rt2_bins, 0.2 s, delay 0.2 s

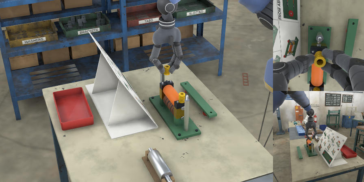R 630 -250 189, 1 0 -100, -99 17 -1, 12, tips 0 -19 177, 15 16 178, -15 16 178. Base. Camera 1438 1013 1034, -39 -75 -54, -87 48 -3

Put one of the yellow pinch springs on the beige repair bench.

0 120 102 129 127 128 128 255 128 128 128 128 128 128 128 128 128 128 128 128
